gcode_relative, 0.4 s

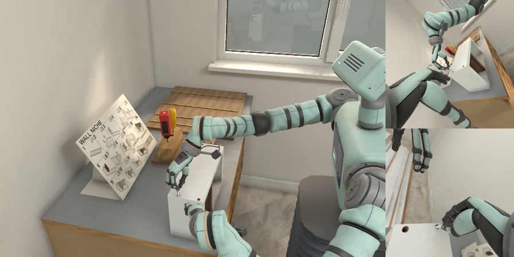R 577 159 225, 2 4 -100, 69 72 4, 0, tips 12 34 103, 19 45 104, 5 45 104. L 480 315 234, 15 -21 -97, -55 79 -26, 81, tips 12 10 103, 20 -89 104, 5 -90 106. Base. Camera 330 887 912, 22 -82 -52, -97 -25 -2

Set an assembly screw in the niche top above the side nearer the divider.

T1 G91 G1 X-0.1 Y0.3 Z-7.6
